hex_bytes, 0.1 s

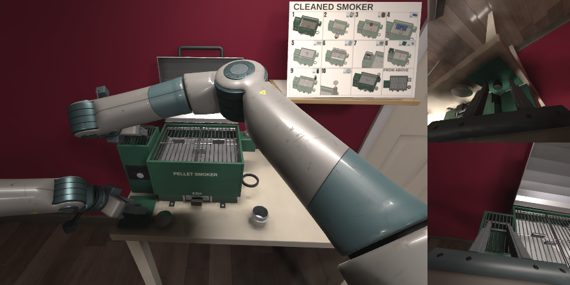R -269 363 592, 3 61 79, 100 -1 -3, 43. L -269 576 445, 29 82 50, -87 0 50, 55. Base. Head -18 34. Camera 607, 0 56 83, 100 0 0

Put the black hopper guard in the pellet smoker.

7E87FC82E7FA7357F7BD9800800800800800800912800800800800800
